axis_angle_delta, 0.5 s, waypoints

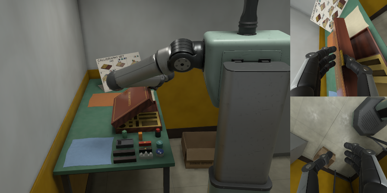R 470 -246 134, 0 0 -100, -77 64 0, 30, tips 0 -25 145, 23 23 147, 0 23 146, -23 23 146. L 566 440 250, 63 57 -53, -8 -63 -77, 16, tips 0 19 145, 23 -15 146, 0 -15 147, -23 -14 146. Base. Camera -906 260 858, 90 12 -42, 12 -99 -4

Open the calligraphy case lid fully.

right position: 0.0 0.0 0.0; gripper: 3.0; thumb: 0.0 0.0 0.0; index: 0.0 0.0 -0.1; middle: 0.0 0.0 0.0; ring: 0.0 -0.1 -0.1
left position: -0.6 4.2 4.1; rotation: -0.88 -0.44 0.20 9.2; gripper: 1.0; thumb: 0.0 -0.6 -0.1; index: 0.0 0.0 0.0; middle: 0.0 0.0 0.0; ring: 0.0 0.0 0.0
base: 0.0 0.0 0.0
